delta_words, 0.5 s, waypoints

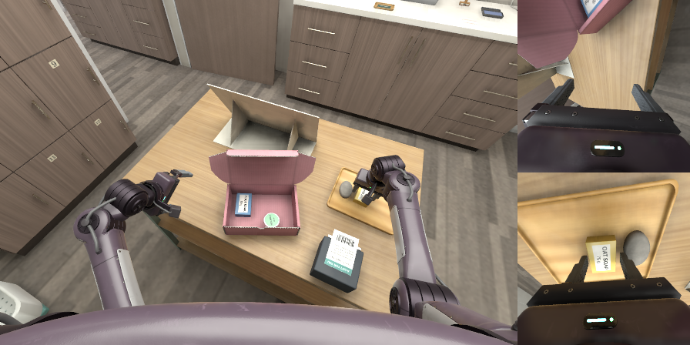R 384 727 423, 10 98 18, -86 0 51, 59. L -246 616 366, 22 80 56, -50 58 -64, 110. Base. Camera 1563, 0 82 58, 100 0 0

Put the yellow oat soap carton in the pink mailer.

R left 1 down 6 tipaway 0 close 40 L right 0 tipaway 0 B500500500
